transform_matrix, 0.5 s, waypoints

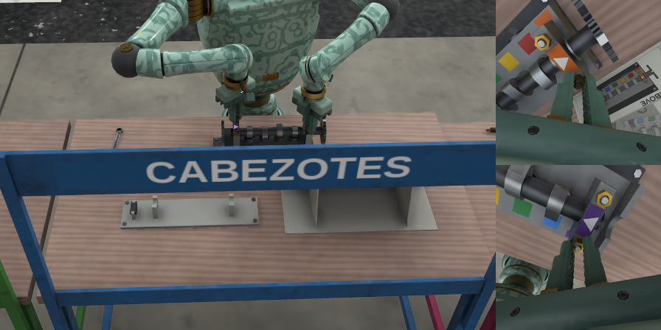R 371 -202 143, -3 0 -100, 35 -94 -1, 12. L 491 -19 142, 0 0 -100, 93 36 0, 12. Base. Camera 1720 -679 1359, -66 25 -70, 35 94 1
right matrix: 0.937 0.348 -0.027 0.371 0.348 -0.937 0.003 -0.202 -0.024 -0.012 -1.000 0.143; gripper: 0.012
left matrix: -0.364 0.931 -0.002 0.491 0.931 0.364 -0.003 -0.019 -0.002 -0.003 -1.000 0.142; gripper: 0.012
base: 0.000 0.000 0.000

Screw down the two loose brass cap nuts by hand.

right matrix: 0.649 -0.760 -0.014 0.375 -0.760 -0.649 0.005 -0.200 -0.013 0.007 -1.000 0.142; gripper: 0.009
left matrix: 0.437 0.899 -0.003 0.492 0.899 -0.437 -0.008 -0.019 -0.009 0.001 -1.000 0.143; gripper: 0.009
